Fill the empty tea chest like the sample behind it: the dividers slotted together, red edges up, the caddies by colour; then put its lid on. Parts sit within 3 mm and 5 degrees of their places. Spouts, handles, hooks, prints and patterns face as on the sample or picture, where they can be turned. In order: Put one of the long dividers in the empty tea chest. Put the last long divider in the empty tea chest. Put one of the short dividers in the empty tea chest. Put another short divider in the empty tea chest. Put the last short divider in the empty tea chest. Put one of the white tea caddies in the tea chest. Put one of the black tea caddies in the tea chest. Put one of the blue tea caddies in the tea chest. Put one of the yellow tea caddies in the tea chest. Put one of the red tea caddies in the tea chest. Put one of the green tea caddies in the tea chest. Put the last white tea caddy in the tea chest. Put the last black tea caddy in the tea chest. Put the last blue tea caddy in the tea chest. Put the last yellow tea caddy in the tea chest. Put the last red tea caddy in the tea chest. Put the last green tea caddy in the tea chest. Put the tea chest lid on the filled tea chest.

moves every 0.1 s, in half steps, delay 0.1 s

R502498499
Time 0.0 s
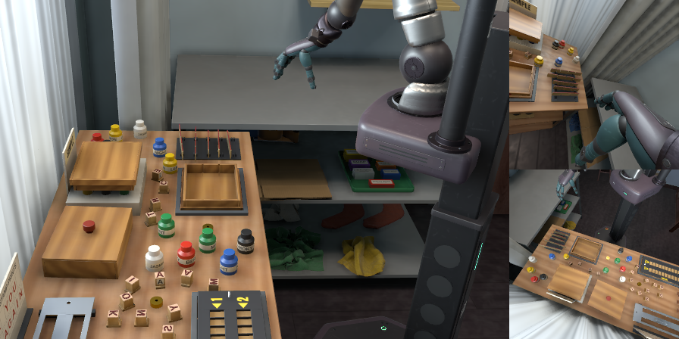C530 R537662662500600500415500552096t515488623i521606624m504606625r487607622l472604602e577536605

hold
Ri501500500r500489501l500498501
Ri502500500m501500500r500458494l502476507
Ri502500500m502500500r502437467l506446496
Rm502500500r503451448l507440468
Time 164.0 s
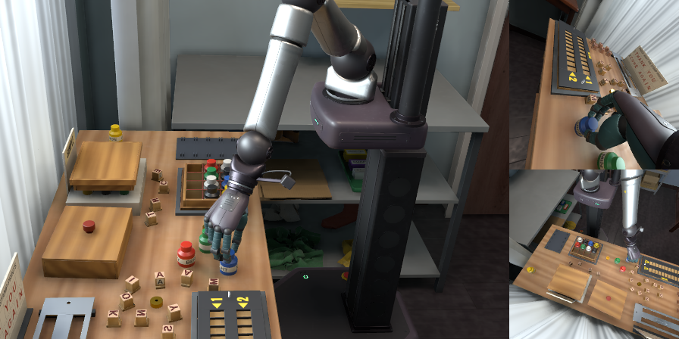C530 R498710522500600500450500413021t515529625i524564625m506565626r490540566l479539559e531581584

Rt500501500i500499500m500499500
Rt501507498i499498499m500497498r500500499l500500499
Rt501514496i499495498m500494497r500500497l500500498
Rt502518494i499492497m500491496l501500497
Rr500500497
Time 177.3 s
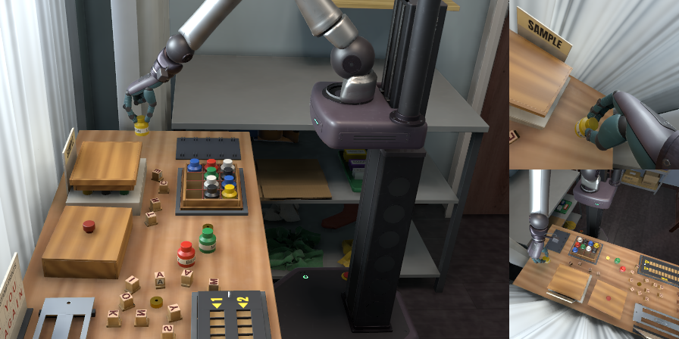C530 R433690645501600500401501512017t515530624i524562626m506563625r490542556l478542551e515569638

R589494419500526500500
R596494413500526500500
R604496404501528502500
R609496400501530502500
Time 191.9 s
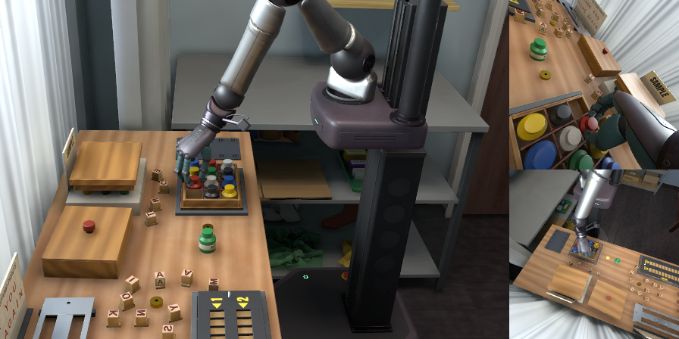C530 R472709599498600501423499437030t515524625i524569625m506569625r490541558l478541553e522579594

Ri499500500r500499506l501498503
R503490501l501498503
R503476501r500499504l501499503
R506460486500502500500t500501500r500500502
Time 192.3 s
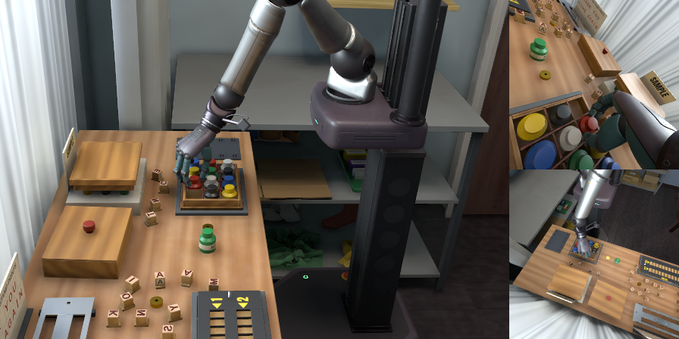C530 R472708599498600501423499437033t515523625i524570625m506571625r490540564l479538557e523578594

R513450456r500500502l500500501
R521452420500504500500l500500501
R527466393500504500500
R529480375499506498500e566484464
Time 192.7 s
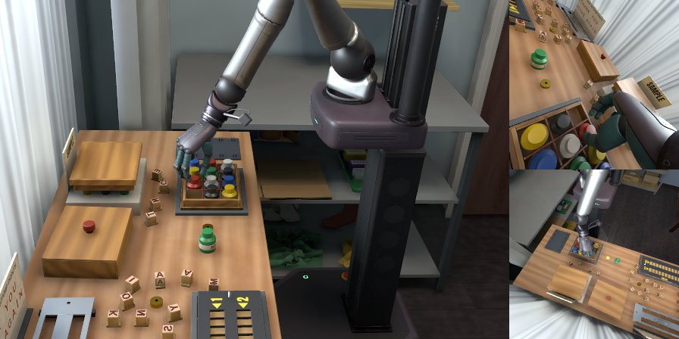C530 R473702591498600501422499438032t515524625i523570625m506571625r490540566l479538559e532571595

R531490368
R532496364499506498500
R532498364
R534498363498506501500
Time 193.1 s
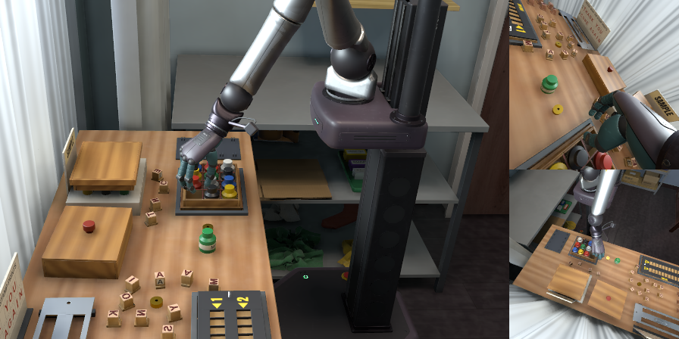C530 R478700571499600501420500440032t515524625i523570625m506571625r490540566l479539559e540571588

R532498364
R532500372497506499500
R528506386
R522514413
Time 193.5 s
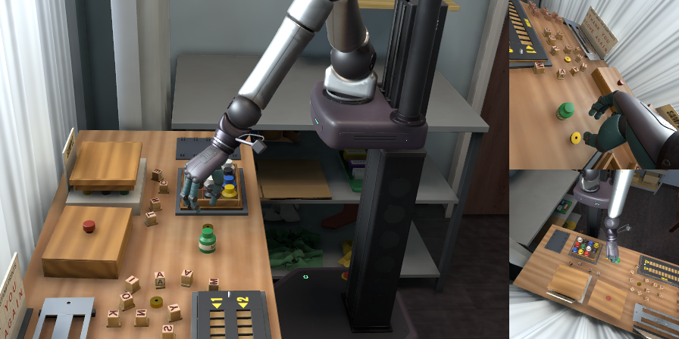C530 R482700551500600500418500442032t515524625i523570625m506571625r490540566l479539559e547574582

R514522445
R510522472
R503516491
hold
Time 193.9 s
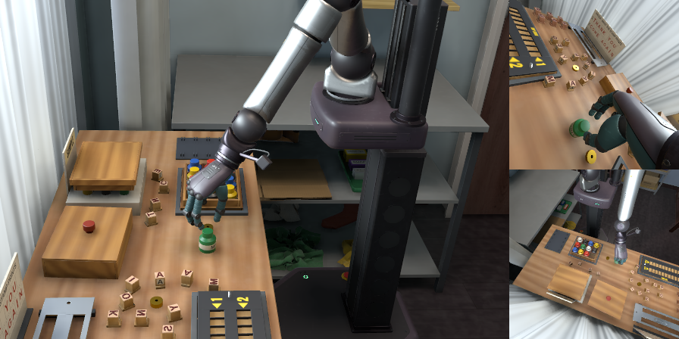C530 R484703541500600500418500443032t515524625i523570625m506571625r490540566l479539559e549577577

hold
hold
hold
R501504504
R501510504
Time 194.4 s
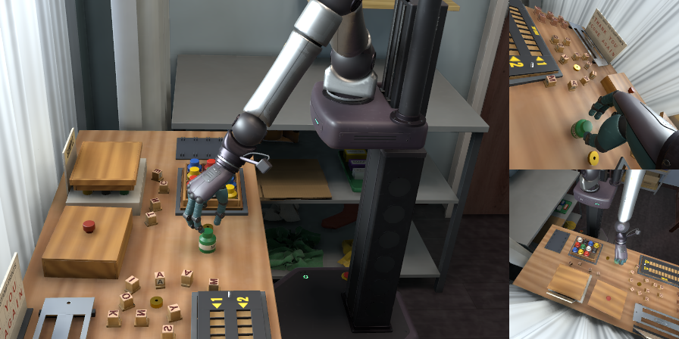C530 R484704541500600500418500443032t515524625i523570625m506571625r490540566l479539559e549578577

R501520504
R501526502
R501526502e508530472
R501522502e509526476
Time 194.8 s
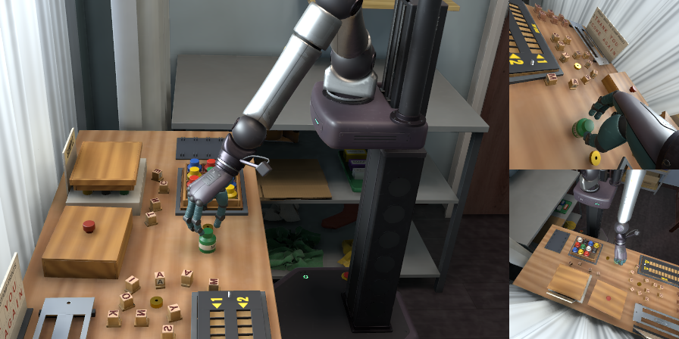C530 R484707541500600500418500443032t515524625i523570625m506571625r490540566l479539559e549581574

R503516501e509520482
Re505510490
hold
R501498504500502500500
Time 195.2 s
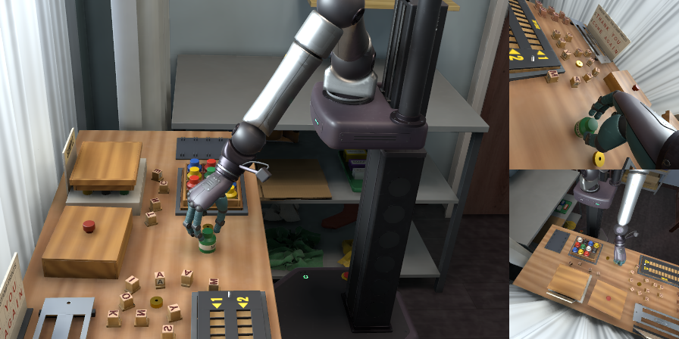C530 R484710541500600500418500443032t515524625i523570625m506571625r490540566l479539559e550583572

hold
hold
Rt500506500i500495500m500495500
hold
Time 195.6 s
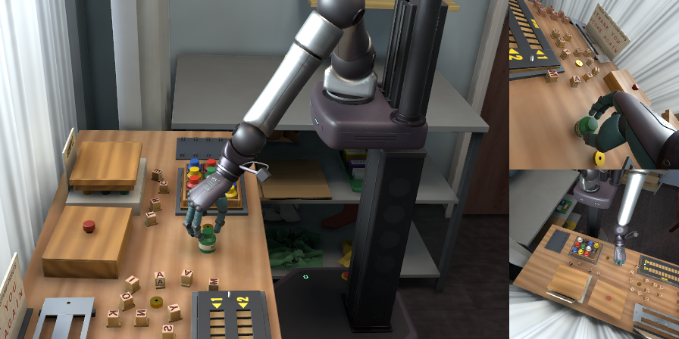C530 R484710541500600500417500443029t515525625i523569625m506570625r490540566l479539559e550583572

Rt500506500i500495500m500495500
Rt500505500i500495500m500495500
Rt499500500i500495500m500494500
Rt500504499i500499500m500498499
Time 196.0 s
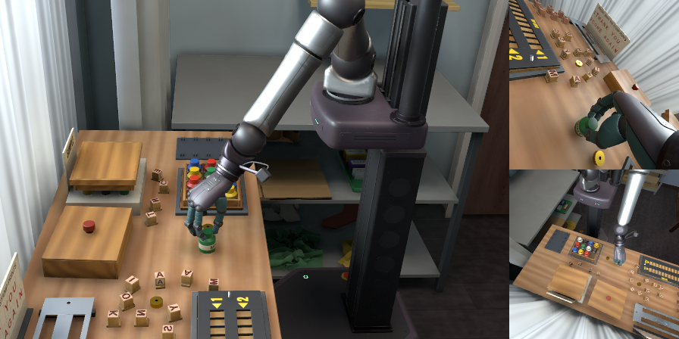C530 R484710541500600500417500444020t515528625i524563626m506564626r490540566l479539559e550583572

Rt501512497i499497499m500497498r500500498l500501499
Rt502520494i499495498m499495497r500500497l501500497
Ri499493497m499492497r500500497l501501497
Rt501518494i499490497m500490496r500500497
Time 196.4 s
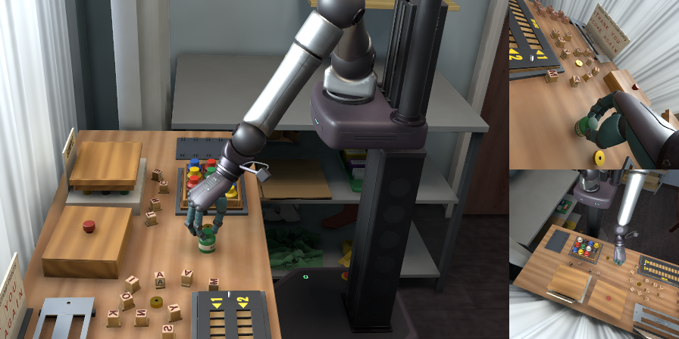C530 R484710541500600500417500444018t516532624i524564625m506565625r490540564l479539556e550583572

R501496502r500500497l501501498
R501482502r500500497l500500498
R501464504500498500500r500500497l500500498
R497438522500492500500
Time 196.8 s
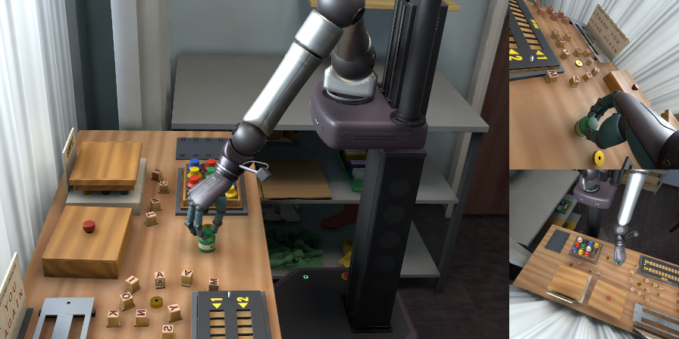C530 R484708541500600500418500443018t516531624i524564625m507565625r490540560l479540554e550582573

R491420545500484500500r500501497l500501498
R481422579500478500500
R474438609500472500500
R470462629500470500500r499501499l500501499
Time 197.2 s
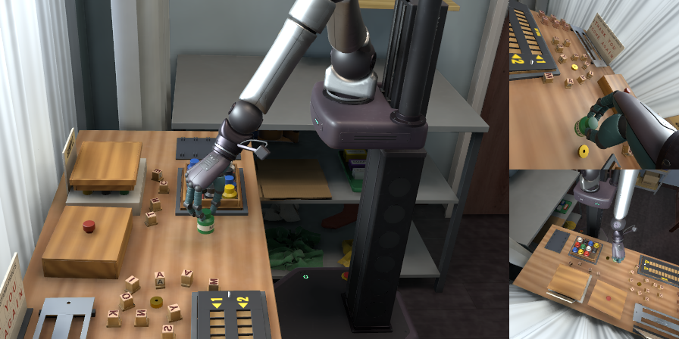C530 R482697551500600500423500436018t516531624i524564625m507565625r490541557l479541552e543570588

R468480636500468500500e427466607
R467490641500468500500e434480595
R469496640500468500500r500501499e440490582
R473502631500470500500e445498570
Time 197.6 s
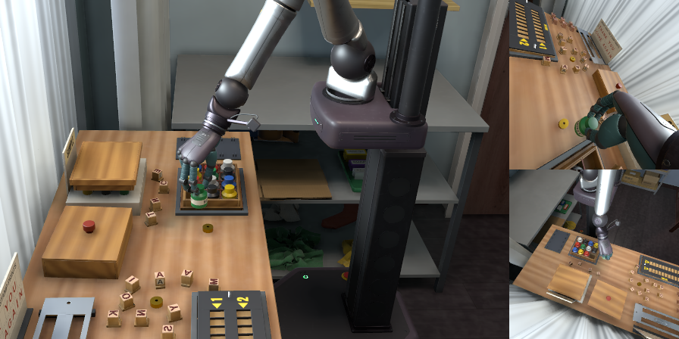C530 R476695571499600501435500424018t516531624i524564625m507565625r490542557l478542551e533566603

R476508615499474498500e450506554
R485516583499482498500e457514531
R491522551
R498520526500494500500
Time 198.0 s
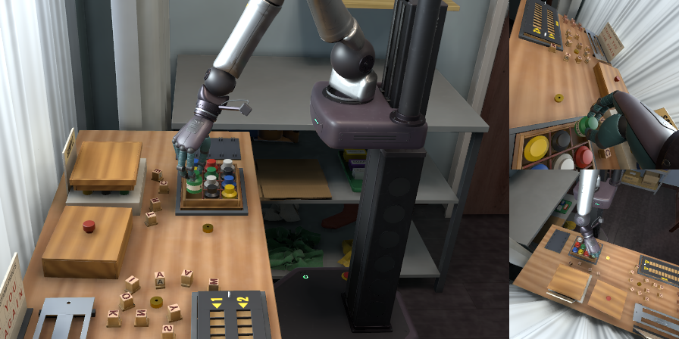C530 R473697586500600500444500417018t516531624i524564625m507565625r490542556l478542551e526567610

hold
hold
hold
hold
R501504504498498501500
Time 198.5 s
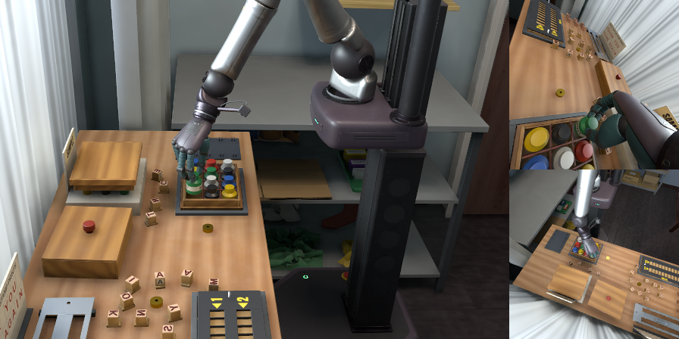C530 R473699587500600500445500416018t516531624i524564625m507565625r490542556l478542551e524568610

R501508504497494503500
R501514504
R501520504
R501526504
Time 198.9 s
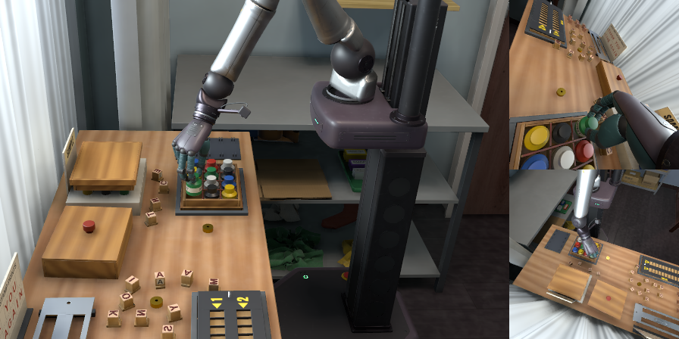C530 R473700587499600499447499415018t516531624i524564625m507565625r490542556l478542551e522570609

R501530504
R501534502
R501534502
R503530501
